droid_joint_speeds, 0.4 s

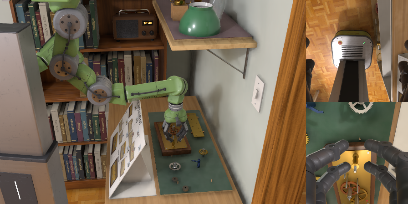R joints 77 -16 48 64 140 119 -40, 170 -573 136, 1 0 -100, -23 97 -1, 20, tips 19 -18 147, 18 18 147, -18 18 146, -18 -18 147. L joints -32 8 32 78 106 164 -132, 457 -43 260, 0 0 -100, 0 -100 0, 126, tips 18 74 147, 18 -74 147, -18 -74 147, -18 74 147. Torso joints 842. Base. Camera -1007 -614 983, 86 10 -50, 11 -99 0

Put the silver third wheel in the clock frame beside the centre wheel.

[0.34, 0.04, -0.18, -0.13, 0.20, -0.37, -0.61, 0.84, 0.000, 0.000, 0.000, 0.000, 0.000, 0.000, 0.000, 0.000, 0.000, 0.000, 0.000, 0.000, 0.00, 0.01, -0.01, 0.00, 0.00, 0.00, 0.00, 0.00, 0.000, 0.000, 0.000, 0.000, 0.000, 0.000, 0.000, 0.000, 0.000, 0.000, 0.000, 0.000, 0.000, 0.000, 0.000, 0.000]
